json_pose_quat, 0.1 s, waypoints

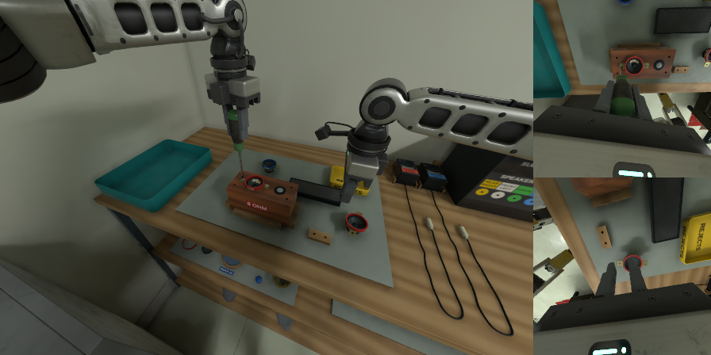R 425 -186 995, 1 -1 -100, 94 -35 1, 22. L 525 74 1101, 1 -1 -100, -58 -82 0, 29. Base. Head 0 40. Camera 124 1 1294, 77 1 -64, 1 -100 0
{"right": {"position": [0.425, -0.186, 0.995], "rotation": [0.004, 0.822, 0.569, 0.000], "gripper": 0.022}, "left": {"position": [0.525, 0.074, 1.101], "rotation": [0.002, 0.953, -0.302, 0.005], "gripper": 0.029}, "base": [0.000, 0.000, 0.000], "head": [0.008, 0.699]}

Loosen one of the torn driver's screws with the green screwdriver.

{"left": {"position": [0.525, 0.074, 1.095], "rotation": [0.003, 0.999, -0.041, -0.003], "gripper": 0.000}, "head": [0.009, 0.696]}
